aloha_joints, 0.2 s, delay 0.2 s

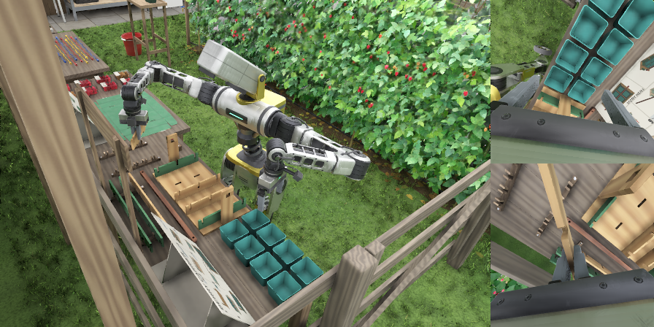R joints 119 75 -108 114 -80 95 0, 374 -343 231, 1 -1 -100, -63 78 -1, 7. L joints 106 87 -86 132 104 -104 -38, 290 330 245, 0 0 -100, 100 10 0, 110. Torso joints 465. Base. Camera 1059 843 1105, -61 -50 -61, -66 75 4
[1.846, 1.520, -1.504, 2.296, 1.815, -1.811, -0.667, 1.00, 2.072, 1.309, -1.893, 1.995, -1.399, 1.666, -0.005, 0.07, 0.465, 0.000, 0.000, 0.000]

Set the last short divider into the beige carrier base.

[1.845, 1.521, -1.505, 2.297, 1.814, -1.809, -0.668, 1.00, 2.104, 1.222, -1.844, 2.154, -1.298, 1.669, 0.552, 0.00, 0.466, 0.000, 0.000, 0.000]
